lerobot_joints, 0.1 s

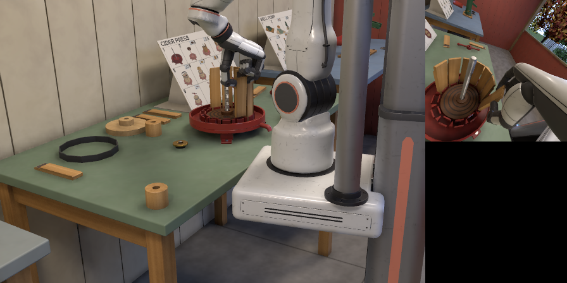R joints 31 -8 131 -68 80 104, 307 -329 931, 7 -14 -99, -69 -72 6, 17, tips 25 40 155, 24 92 156, 9 64 90, -14 60 80, -31 59 72. Torso joints 420. Base. Camera -122 1125 1302, 32 -88 -34, -94 -33 -3
{"j1.pos": 30.8, "j2.pos": -8.1, "j3.pos": 130.6, "j4.pos": -67.9, "j5.pos": 79.9, "j6.pos": 104.5, "grip.pos": 12, "thumb_x.pos": 24.6, "thumb_y.pos": 39.6, "thumb_z.pos": 154.8, "index_x.pos": 24.4, "index_y.pos": 91.9, "index_z.pos": 156.2, "middle_x.pos": 9.3, "middle_y.pos": 64.0, "middle_z.pos": 89.8, "ring_x.pos": -14.2, "ring_y.pos": 60.4, "ring_z.pos": 79.9, "little_x.pos": -31.5, "little_y.pos": 59.2, "little_z.pos": 72.5, "t1.pos": 420.5, "forward.pos": 0.0, "left.pos": 0.0, "turn_left.pos": 0.0}

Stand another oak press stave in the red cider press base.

{"j1.pos": 31.5, "j2.pos": -8.4, "j3.pos": 130.4, "j4.pos": -66.7, "j5.pos": 79.2, "j6.pos": 103.5, "grip.pos": 1, "thumb_x.pos": 25.0, "thumb_y.pos": 46.0, "thumb_z.pos": 152.9, "index_x.pos": 25.4, "index_y.pos": 86.1, "index_z.pos": 153.7, "middle_x.pos": 9.3, "middle_y.pos": 63.6, "middle_z.pos": 90.3, "ring_x.pos": -13.9, "ring_y.pos": 60.2, "ring_z.pos": 80.1, "little_x.pos": -30.8, "little_y.pos": 58.8, "little_z.pos": 73.2, "t1.pos": 420.5, "forward.pos": -0.1, "left.pos": -0.1, "turn_left.pos": 0.0}
